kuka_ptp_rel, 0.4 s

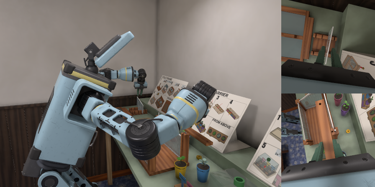R joints 86 74 -42 98 -66 97 -60, 452 -388 238, 3 52 -86, 100 -5 0, 29. L joints 123 53 -98 67 -106 93 98, 593 533 175, 3 37 -93, 100 -8 0, 19. Torso joints 425. Base. Camera -53 -1082 580, 37 90 -22, 93 -38 0

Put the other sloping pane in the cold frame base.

R: PTP_REL {A1 0.15, A2 -0.01, A3 0.08, A4 0.01, A5 0.04, A6 0.12, A7 0.08}
R: GRIP(0.4)
L: PTP_REL {A1 -2.01, A2 -1.51, A3 -2.78, A4 -4.76, A5 1.38, A6 -3.94, A7 0.71}
